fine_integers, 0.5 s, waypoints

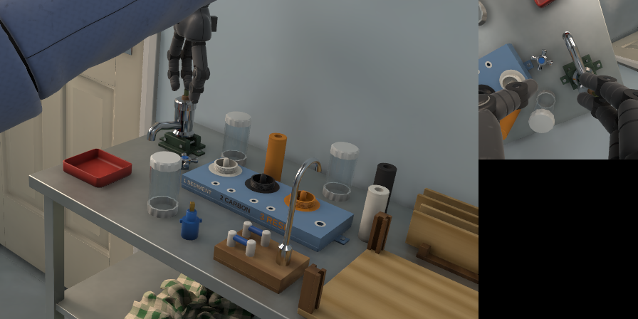R 840 -28 988, 0 0 -100, 51 86 0, 56, tips 0 -40 176, 15 39 178, -15 39 178. Camera -181 -831 1425, 77 49 -42, 58 -81 11
84021,-2754,98802,-8325,-30245,-14,5616,0,-3983,17627,1517,3872,17833,-1517,3894,17782

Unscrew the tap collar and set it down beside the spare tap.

87755,683,101513,-20630,-23622,-32,5660,0,-3985,17620,1517,3859,17840,-1517,3885,17781
